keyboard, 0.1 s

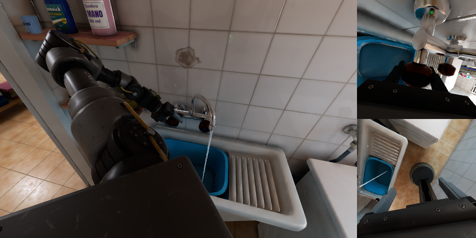R 294 187 77, 0 100 0, 38 0 -92, 110. L -14 515 596, 65 76 6, 75 -63 -20, 61. Camera 1494, 0 63 77, 100 0 0

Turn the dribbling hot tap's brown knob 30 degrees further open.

L> x10
